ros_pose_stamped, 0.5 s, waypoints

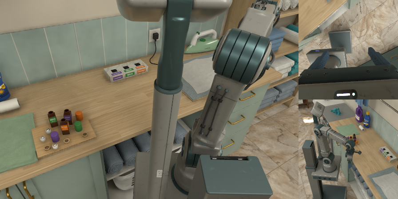R 315 -174 320, 0 0 -100, 0 -100 0, 110. Base. Camera -410 194 778, 77 -2 -64, 0 -100 4
pose: {position: {x: 0.3150, y: -0.1744, z: 0.3202}, orientation: {x: -1.000, y: 0.000, z: 0.000, w: 0.000}}
gripper: {position: 0.1100}
base: {forward: 0.0000, left: 0.0000, turn_left: 0.000}

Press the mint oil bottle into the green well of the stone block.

pose: {position: {x: 0.3149, y: -0.1736, z: 0.3202}, orientation: {x: -1.000, y: 0.000, z: 0.000, w: 0.000}}
base: {forward: 0.0408, left: 0.0058, turn_left: 0.292}
